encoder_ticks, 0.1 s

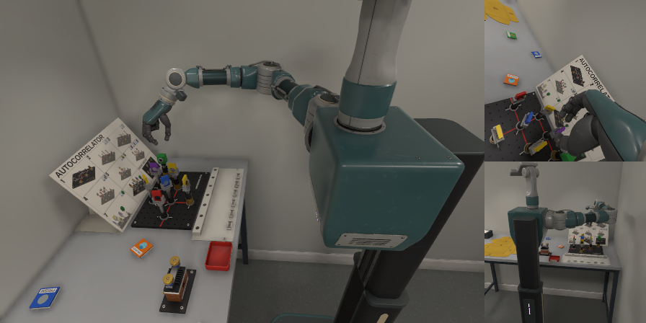R joints 95 70 -91 83 105 -59 -24, 592 -360 270, 0 0 -100, 84 55 0, 26, tips 15 27 124, 24 67 125, 6 68 125, -9 40 66, -21 39 60. Torso joints 799. Base. Camera 207 386 698, 10 -81 -57, -99 -9 -5
3124,2845,1018,2995,3239,1373,1780,26,15,27,124,24,67,125,6,68,125,-9,40,66,-21,39,60,799,0,0,2048

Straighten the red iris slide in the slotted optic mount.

3092,2793,1029,2966,3331,1340,1596,22,15,28,124,24,65,125,6,65,125,-10,40,65,-21,39,60,799,0,0,2048
